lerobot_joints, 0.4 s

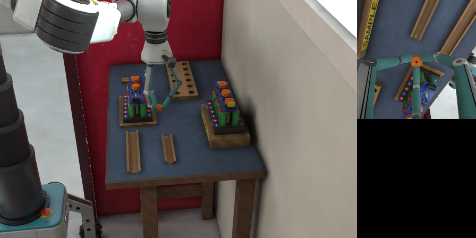R joints 74 45 -99 116 70 -77 -100, 493 -151 91, 0 0 -100, -100 10 0, 19, tips 0 -16 199, 14 7 199, -14 8 200. Torso joints 455. Camera 410 -1320 804, 10 83 -55, 99 -12 -1
{"j1.pos": 73.6, "j2.pos": 44.9, "j3.pos": -99.1, "j4.pos": 115.6, "j5.pos": 69.7, "j6.pos": -77.0, "j7.pos": -100.3, "grip.pos": 11, "thumb_x.pos": 0.0, "thumb_y.pos": -16.1, "thumb_z.pos": 198.8, "index_x.pos": 14.0, "index_y.pos": 7.5, "index_z.pos": 199.1, "middle_x.pos": -14.0, "middle_y.pos": 7.8, "middle_z.pos": 199.5, "t1.pos": 455.3}

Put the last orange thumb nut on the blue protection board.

{"j1.pos": 78.7, "j2.pos": 41.4, "j3.pos": -102.7, "j4.pos": 123.2, "j5.pos": 71.5, "j6.pos": -78.4, "j7.pos": -135.3, "grip.pos": 3, "thumb_x.pos": 0.0, "thumb_y.pos": -8.7, "thumb_z.pos": 196.7, "index_x.pos": 3.4, "index_y.pos": 2.6, "index_z.pos": 196.0, "middle_x.pos": -2.3, "middle_y.pos": 1.6, "middle_z.pos": 195.4, "t1.pos": 455.3}
